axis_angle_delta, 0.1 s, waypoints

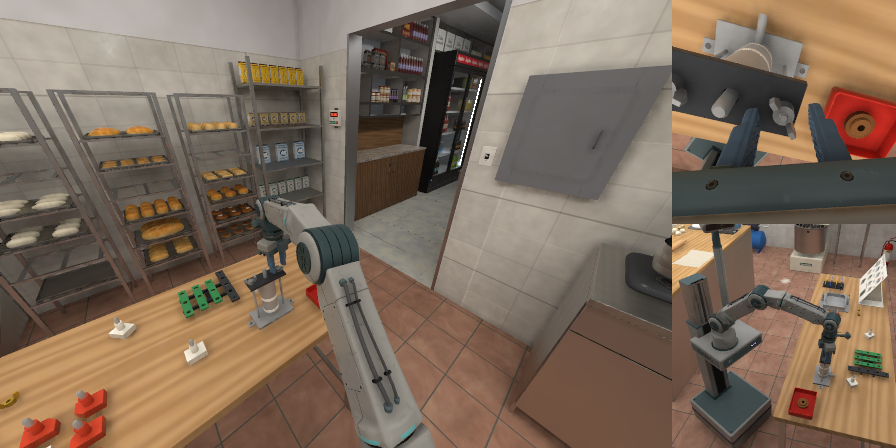R 677 150 198, -1 1 -100, 71 -71 -1, 42. Base. Camera 12 125 697, 85 -24 -47, -27 -96 0

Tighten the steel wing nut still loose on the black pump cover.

position: 0.0 0.0 -0.6; rotation: 0.22 -0.45 -0.86 0.2
base: 0.0 0.0 0.0
